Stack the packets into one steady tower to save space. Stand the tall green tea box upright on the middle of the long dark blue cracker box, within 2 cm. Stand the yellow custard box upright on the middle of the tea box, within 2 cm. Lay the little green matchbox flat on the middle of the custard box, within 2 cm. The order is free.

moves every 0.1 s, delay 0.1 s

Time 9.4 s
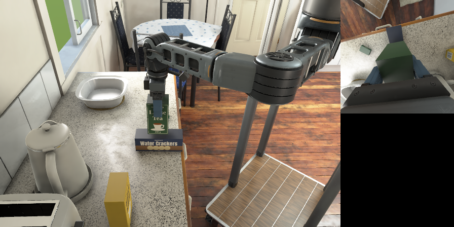C537 R487631428500600500498500400069e555566369

hold
R501498501
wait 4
R501498502
hold
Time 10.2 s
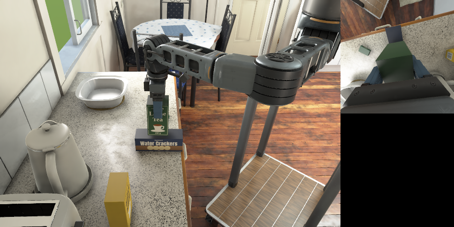C537 R487632428500600500498500400069e555567369

hold
hold
R501499501
R501501501
R502504501500499500500
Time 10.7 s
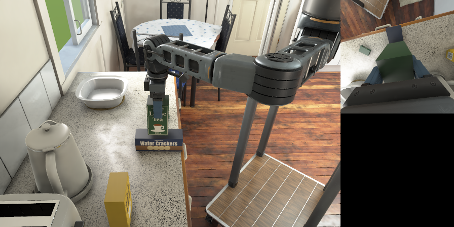C537 R487632428500600500498500400069e555567369

R502506501
R502505501
R501504501
R501502500
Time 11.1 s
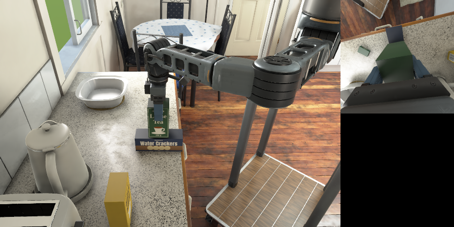C537 R488635428500600500499500400069e555568369

R501501500e500505500
Re501505499
hold
hold
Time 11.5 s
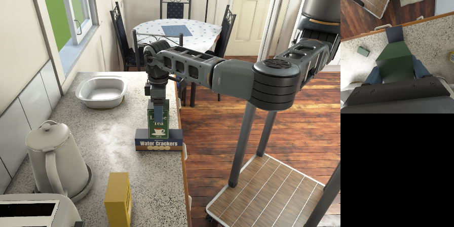C537 R488636428500600500499500400069e555570369

hold
R501499501500500500517
hold
hold
hold
